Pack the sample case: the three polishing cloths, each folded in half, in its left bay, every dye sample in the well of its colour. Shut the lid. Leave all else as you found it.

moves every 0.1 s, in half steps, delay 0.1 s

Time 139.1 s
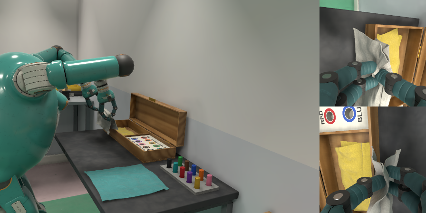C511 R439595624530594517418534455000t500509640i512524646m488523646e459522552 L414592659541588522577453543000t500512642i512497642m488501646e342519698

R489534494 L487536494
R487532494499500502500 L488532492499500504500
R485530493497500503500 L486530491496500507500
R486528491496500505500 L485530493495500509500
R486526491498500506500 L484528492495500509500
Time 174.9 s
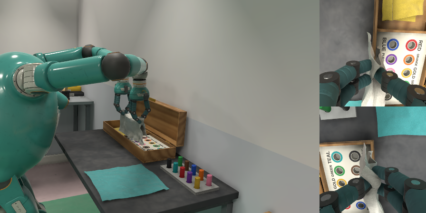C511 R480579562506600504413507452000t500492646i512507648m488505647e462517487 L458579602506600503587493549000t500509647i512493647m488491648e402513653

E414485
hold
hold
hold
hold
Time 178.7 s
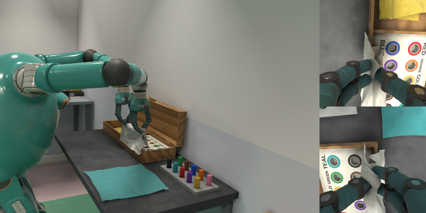C511 R482591563509599505413511452000t500492646i512507648m488505647e463523488 L460591604510599505587489548000t500509647i512493647m488491648e404519653

R515506511 L515506509500500498500
R521506514502500498500 L521508510502500496500
R525510514502500496500 L523512512
R525512514502500496500 L523512512502500498500
R521514514 L523514512500500496500
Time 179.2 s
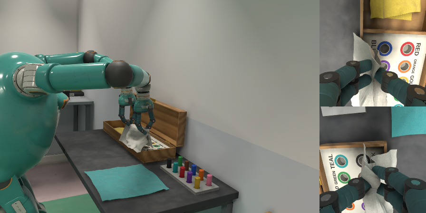C511 R487593566512599506413513452000t500492646i512507648m488505647e465525491 L465594607511599506587487548000t500509647i512493647m488491648e405522652

R521514514502500498500 L521514512500500496500
R519518514502500496500 L519518512
R519520512e505504514 L519520510502500498500
R519522510500500496500 L519522510502500496500
R517524509502500496500 L517522509
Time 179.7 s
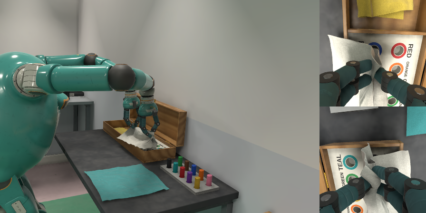C511 R493598570513599507413515452000t500492646i512507648m488505647e466527495 L471598610514599508586485548000t500509647i512493647m488491648e406525650

R515528509 L517524509502500496500
R515526509502500498500 L515526507
R513526509502500496500 L514526505
R513526507502500496500 L513526507500500496500
R513526507502500496500 L513526507
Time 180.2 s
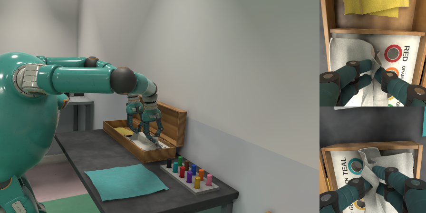C511 R497605573516598509414519452000t500492646i512507648m488505647e467531498 L475605612516598509586482548000t500509647i512493647m488491648e407530648

R512524505 L510524505502500496500
R508520505500500498500 L508520503
R504514502500500498500 L506514503
R504510502 L504508502500500498500
L502504502
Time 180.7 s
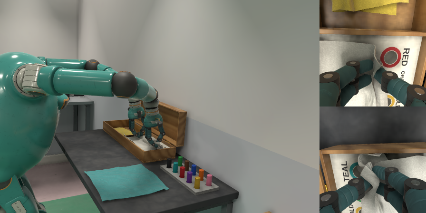C511 R499610574518598510414521453000t500492646i512507648m488505647e467534499 L478610613518598510586479547000t500509647i512493647m488491648e407533647

hold
hold
hold
R498500500 L498500498
R496500498 L496500498500500502500
R494500496500500502500 L496500498
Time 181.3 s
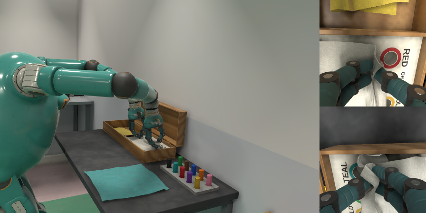C511 R499611574518598510414521452000t500492646i512507648m488505647e467534499 L477610613518598510586479547000t500509647i512493647m488491648e407533647

R492502495498500504500 L496502498498500504500
R490502495498500504500 L492502495498500504500
R488502495498500504500 L490502495497500506500
R487502493497500506500 L490502495497500506500
R487502493497500506500 L492502495497500506500
